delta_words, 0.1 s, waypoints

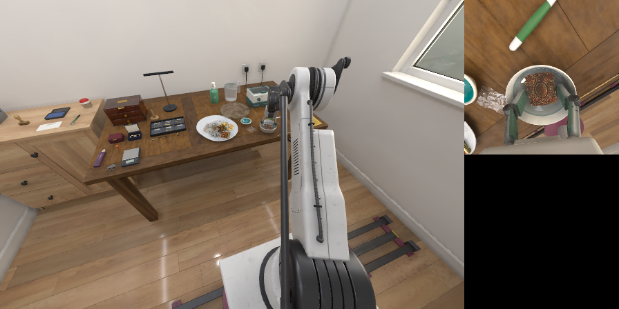R 248 663 872, 0 100 0, 98 0 -22, 62. Camera 685, 0 73 68, 100 0 0

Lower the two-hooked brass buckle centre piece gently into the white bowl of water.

R up 1 open 10
